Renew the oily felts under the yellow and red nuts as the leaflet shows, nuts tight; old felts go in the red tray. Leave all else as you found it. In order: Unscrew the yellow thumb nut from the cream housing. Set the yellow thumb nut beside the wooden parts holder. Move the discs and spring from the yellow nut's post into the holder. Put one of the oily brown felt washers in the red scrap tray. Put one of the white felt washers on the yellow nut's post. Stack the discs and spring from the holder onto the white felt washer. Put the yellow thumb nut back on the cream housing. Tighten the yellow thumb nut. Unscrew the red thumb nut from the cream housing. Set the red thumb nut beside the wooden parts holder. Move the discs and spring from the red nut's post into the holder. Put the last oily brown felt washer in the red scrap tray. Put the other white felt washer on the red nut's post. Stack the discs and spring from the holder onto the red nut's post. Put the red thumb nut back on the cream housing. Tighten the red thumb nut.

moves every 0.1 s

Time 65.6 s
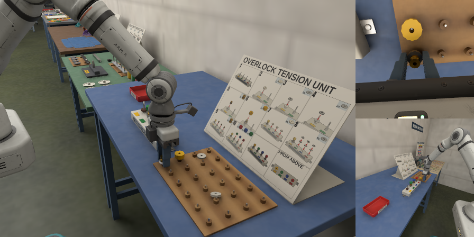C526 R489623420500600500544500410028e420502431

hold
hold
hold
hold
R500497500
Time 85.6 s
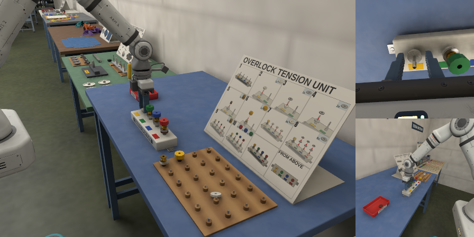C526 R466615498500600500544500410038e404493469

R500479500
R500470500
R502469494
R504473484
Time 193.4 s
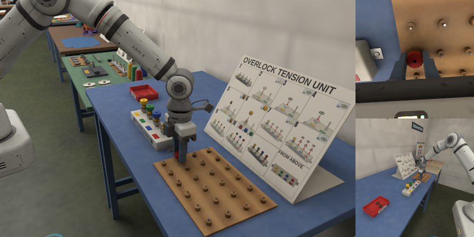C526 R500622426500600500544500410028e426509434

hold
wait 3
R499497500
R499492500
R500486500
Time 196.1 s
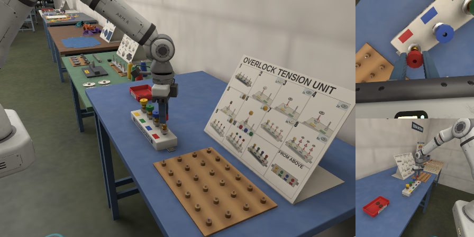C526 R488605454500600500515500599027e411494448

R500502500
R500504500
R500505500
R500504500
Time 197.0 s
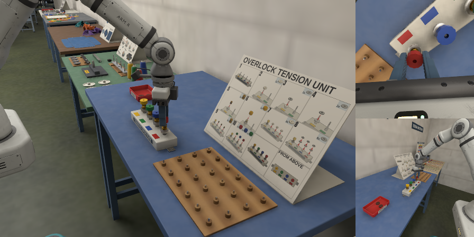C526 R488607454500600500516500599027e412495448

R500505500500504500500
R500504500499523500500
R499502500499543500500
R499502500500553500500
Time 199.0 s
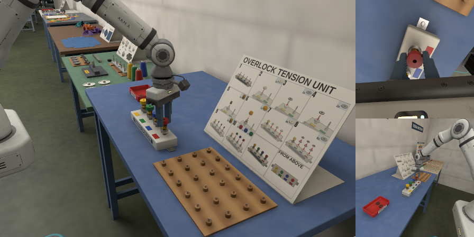C526 R488608454500600500431500427027e413495448

R500502500499556500500
R499502500499556500500
R499502500499555501500
R499502500499555501500
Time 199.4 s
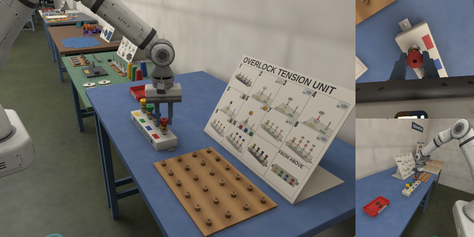C526 R488608454500600500400500501027e412495448

R499502500499555501500
R499502500499555501500
R499502500500556501500
R499502500500556501500
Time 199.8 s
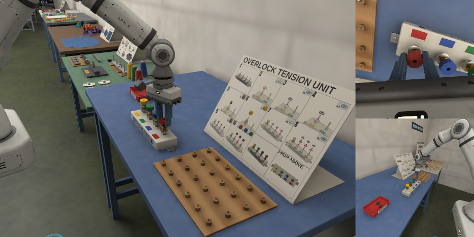C526 R488608454500600500434500575027e412495448

R499502500499552501500
R499502500500532501500
R499502500500512500500
hold
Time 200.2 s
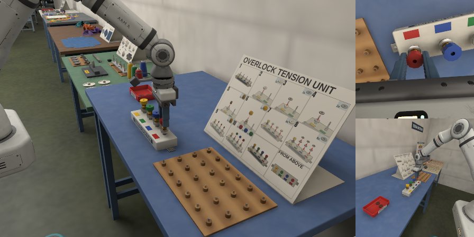C526 R488608454500600500467500594027e412495448

hold
R499502500500499500515
R499502500500495500511
R499502500500478500500
R500501500500459500500
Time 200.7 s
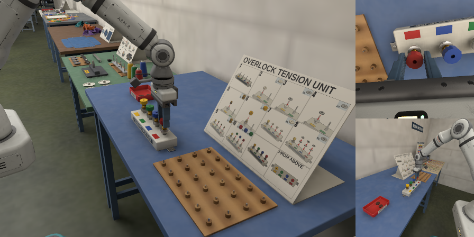C526 R488609454500600500454500589037e413495448

R500500500500449500500
R500500500500447500500
R500500500501447500500
R500499500501447501500
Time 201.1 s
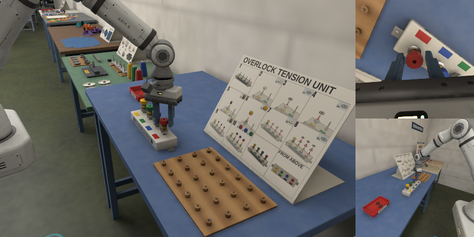C526 R488609455500600500409500540038e413495448

R500499500500448500500
R500500500500448500500
R500500500500447500500
R500500499501447500500
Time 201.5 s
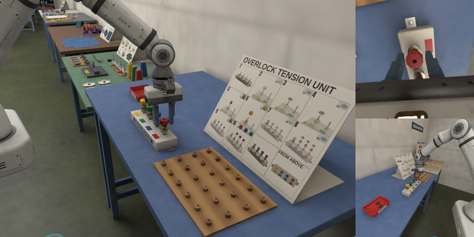C526 R488609454500600500411500454038e413495448

R500499500501447500500
R499499500500447500500
R500500500500447500500
R500500500500448500500
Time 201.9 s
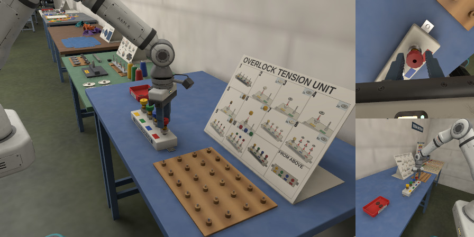C526 R488609454500600500471500404038e413495448

R500500500500448500500
R500499500500447500500
R500499500500447501500
R500500500500447501500
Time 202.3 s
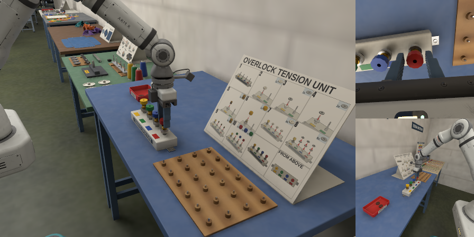C526 R488608454500600500548500412038e413495448

R500500500501447500500
R500500500501448500500
R500499499501448500500
R500500500500449500500
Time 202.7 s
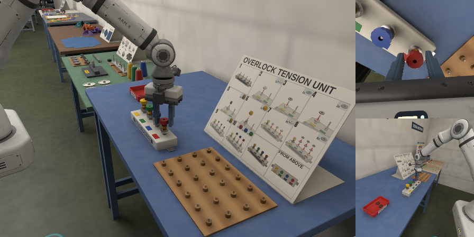C526 R488608454500600500593500463038e413495448

R500500500500458500500
R499500500500470500500
R500499500500484500500
R500499500
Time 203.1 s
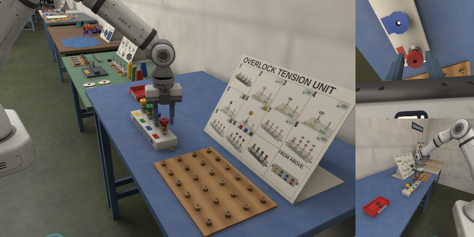C526 R488608454499600500598501519038e413495448

hold
R500500500500500500478
hold
hold
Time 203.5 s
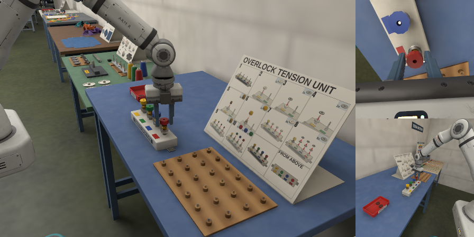C526 R488608455499600500598501520030e413495448

hold
hold
hold
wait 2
R500500500500504500500
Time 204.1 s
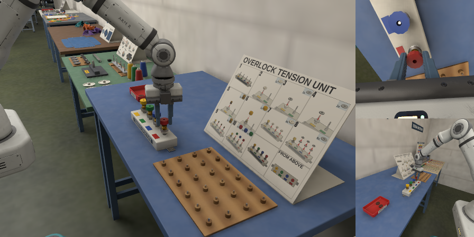C526 R488608455499600500598501520028e413495448

R500500500500523499500
R500500500500544499500
R500500500500554500500
R500500500500555500500
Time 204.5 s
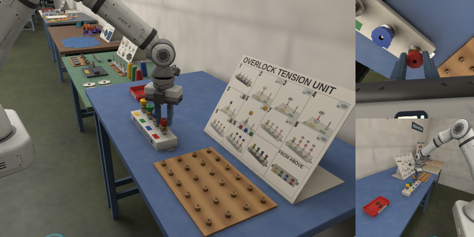C526 R488608455500600500590500456028e413495448

R499500500499555500500
R499500500499555500500
R499500500499555500500
R499500500499555500500
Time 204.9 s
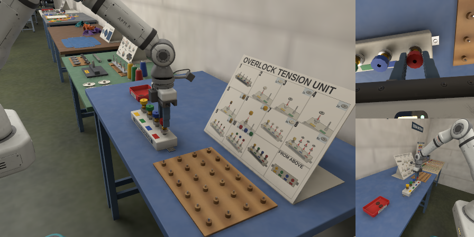C526 R488608454500600501528501404028e413495448

R499500500499555500500
R499500500499555500500
R499500500499555501500
R499500500499555501500
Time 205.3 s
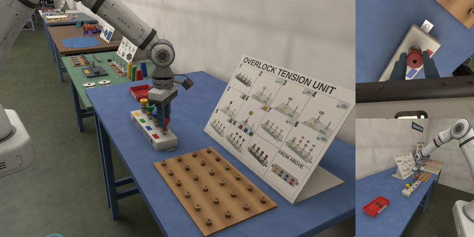C526 R488608454500600501448501414028e413495448

R499500500499555501500
R499500500499556501500
R499500500499556501500
R499500500499555501500
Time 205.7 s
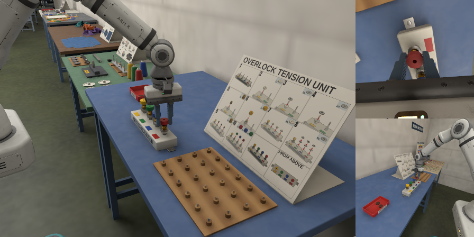C526 R488608454501600501404501471028e412495448

R499500500499555501500
R499500500499555501500
R500500500499555501500
R500500500500555501500
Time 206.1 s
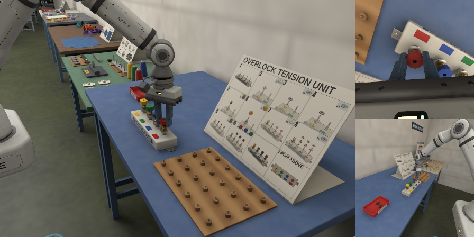C526 R488608454500600500419500559028e412495448

R500500500500555501500
R500500500500552501500
R500500500500533500500
hold
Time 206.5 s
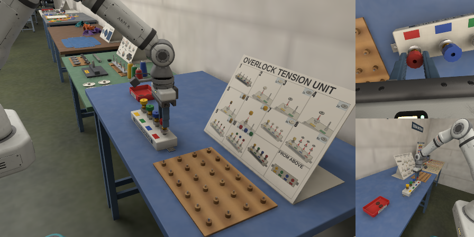C526 R488609454500600500466500594028e413495448

hold
hold
R500500500500500500515
R500500500500496500510
R500500500500478501500
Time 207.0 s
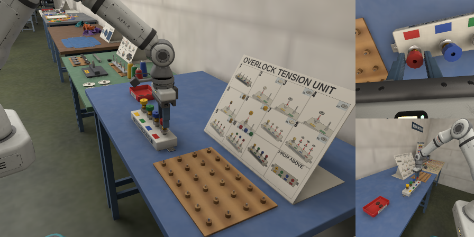C526 R488609454500600500465500594039e413495448

R500500500500458501500
R500500500501449500500
R500499500501448500500
R500499500501448500500
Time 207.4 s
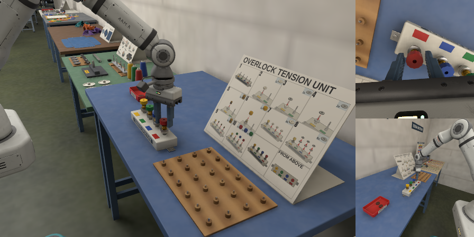C526 R488609454500600500413500550038e413495448

R500500500501447500500
R500500500500447500500
R500500500500447500500
R500500500501447500500
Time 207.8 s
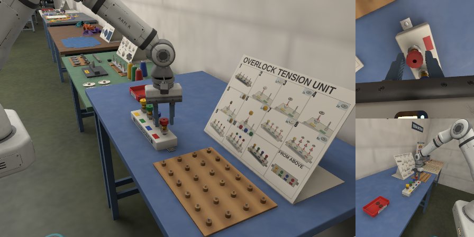C526 R488609455500600500404500472038e413495448

R500500500501447500500
R499500500500448500500
R499499500500448500500
R500499500501447500500
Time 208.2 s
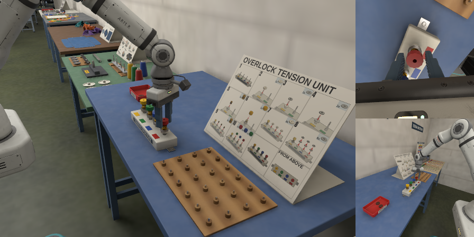C526 R488609455500600500444500417038e413495448

R500500499501447500500
R500500500500447500500
R500500500500447500500
R500500500500448500500
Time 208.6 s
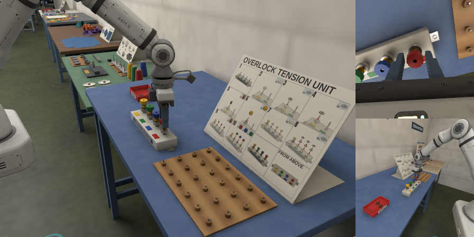C526 R488609455500600500530500405038e413495448

R500500500500448500500
R500500500500447500500
R500500500500447500500
R500500500501447500500
